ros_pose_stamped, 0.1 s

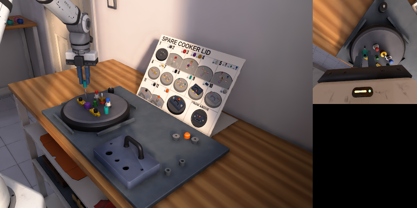R 614 152 128, 0 1 -100, 40 -91 -1, 15. Base. Camera -113 -517 557, 79 38 -48, 45 -89 3
pose: {position: {x: 0.6142, y: 0.1519, z: 0.1279}, orientation: {x: -0.978, y: -0.207, z: -0.002, w: 0.004}}
gripper: {position: 0.0147}
base: {forward: 0.0000, left: 0.0000, turn_left: 0.000}

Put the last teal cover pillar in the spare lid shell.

pose: {position: {x: 0.6138, y: 0.1521, z: 0.1212}, orientation: {x: -0.978, y: -0.207, z: -0.002, w: 0.004}}
gripper: {position: 0.0005}
base: {forward: 0.0001, left: 0.0000, turn_left: 0.000}
